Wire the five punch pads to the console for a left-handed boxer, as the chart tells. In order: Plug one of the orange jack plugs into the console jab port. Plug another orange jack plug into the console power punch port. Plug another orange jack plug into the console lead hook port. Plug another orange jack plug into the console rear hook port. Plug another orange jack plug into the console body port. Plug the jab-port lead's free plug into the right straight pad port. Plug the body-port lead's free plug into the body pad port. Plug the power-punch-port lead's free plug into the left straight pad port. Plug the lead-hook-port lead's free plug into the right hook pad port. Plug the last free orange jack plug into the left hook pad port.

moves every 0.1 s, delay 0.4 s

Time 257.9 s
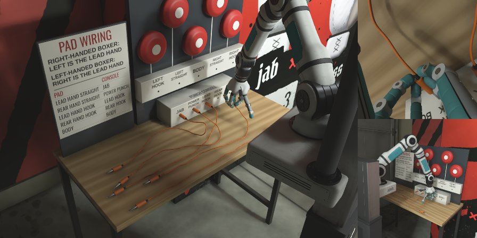C534 R567725609495600508441491580088t500381627i512496647m513513647r487514647l488496647e589582544

hold
hold
hold
R501500500
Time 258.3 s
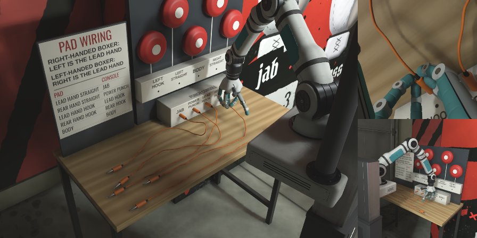C534 R565725609498600502440497580088t500381627i512496647m513513647r487514647l488496647e587585545

hold
hold
hold
R502498504501500500500
R504498509
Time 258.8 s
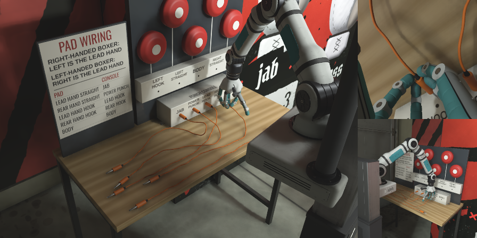C534 R565726609498600502440497580088t500381627i512496647m513513647r487514647l488496647e587585545

R503499511
R500499510500501500500
R497499507
R496499504501500501500
R497500503506500504500
